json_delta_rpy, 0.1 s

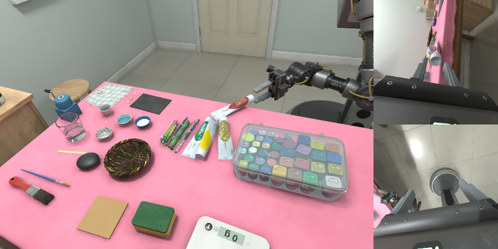R 451 69 312, 0 0 -100, 0 -100 0, 110. L 364 561 23, 62 78 -11, -6 -9 -99, 40. Camera 238 1338 581, 38 -64 -66, -90 -42 -11

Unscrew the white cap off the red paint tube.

{"left": {"position": {"x": 2.6, "y": 3.2, "z": -0.4}, "rotation": {"roll": 0.4, "pitch": -0.2, "yaw": 0.0}}}
